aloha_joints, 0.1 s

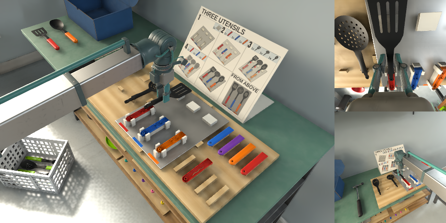R joints -1 93 220 184 0 -93 1, 913 12 71, 0 0 -100, 0 -100 0, 23. Torso joints 556. Base. Camera 433 -600 776, 44 54 -71, 77 -63 0
[-0.015, 1.632, 0.220, 0.184, -0.002, -1.630, 0.013, 0.24, 0.556, 0.000, 0.000, 0.000]

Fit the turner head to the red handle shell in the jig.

[-0.015, 1.623, 0.220, 0.183, -0.002, -1.622, 0.013, 0.00, 0.556, 0.000, 0.000, 0.000]
